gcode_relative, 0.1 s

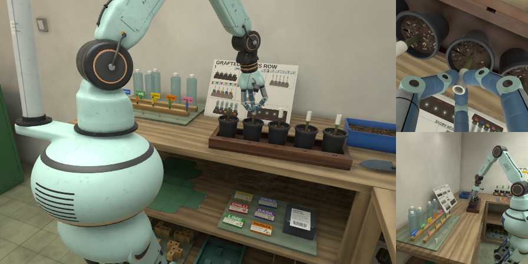R 418 -323 156, 20 -17 -96, 13 98 -15, 10, tips 0 -13 146, 10 4 144, -14 7 147. Base. Camera -594 -481 474, 86 33 -39, 36 -93 2

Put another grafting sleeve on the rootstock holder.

G91 G1 X0.0 Y0.0 Z0.0 A0.0 B0.0 C0.0 S16.9
M100 (thumb) 0.0 -2.0 -0.6
M100 (index) 1.5 0.1 0.1
